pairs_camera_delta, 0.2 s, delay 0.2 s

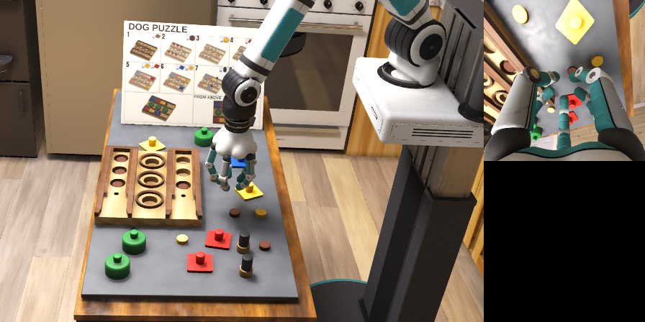R -26 46 1629, -10 83 54, 25 55 -80, 36, tips 0 -26 147, 25 -8 147, 15 21 147, -16 21 147, -25 -8 147. Base. Camera 1033, 9 -84 -54

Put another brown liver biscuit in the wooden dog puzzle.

position x=+64 y=+43 z=-56 rotation rx=-1.2 ry=+8.0 rz=+4.7 grip=+1 thumb thumb_x=+0 thumb_y=+1 thumb_z=+0 index index_x=+1 index_y=+0 index_z=-1 middle middle_x=+0 middle_y=+0 middle_z=+0 ring ring_x=+0 ring_y=+0 ring_z=+0 little little_x=+0 little_y=+0 little_z=+0 | base forward=+0 left=+0 turn_left=+0.0
